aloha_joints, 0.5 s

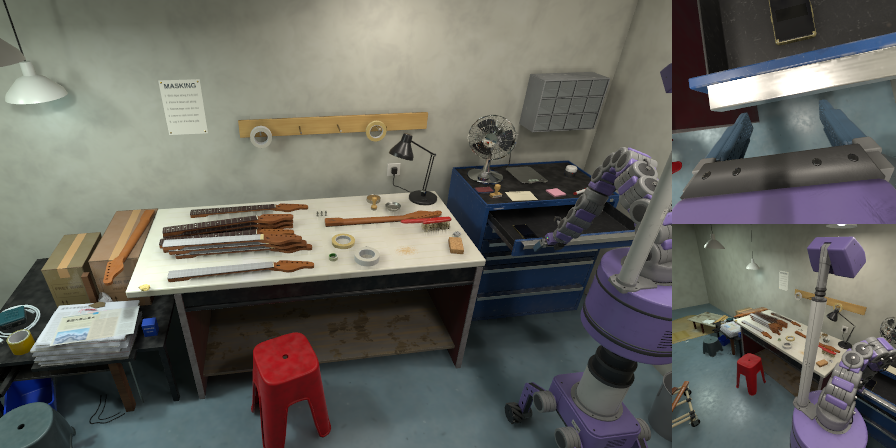R joints -11 21 20 31 3 -14 148, 550 27 54, 53 0 -85, 0 -100 0, 94. Torso joints 171. Base. Camera -1053 1256 1256, 85 -11 -52, -13 -99 0
[-0.199, 0.362, 0.348, 0.546, 0.054, -0.244, 2.575, 0.99, 0.171, 0.000, 0.000, 0.000]

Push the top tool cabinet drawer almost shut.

[-0.233, 0.365, 0.355, 0.524, 0.069, -0.221, 2.575, 0.99, 0.171, 0.000, 0.000, 0.000]
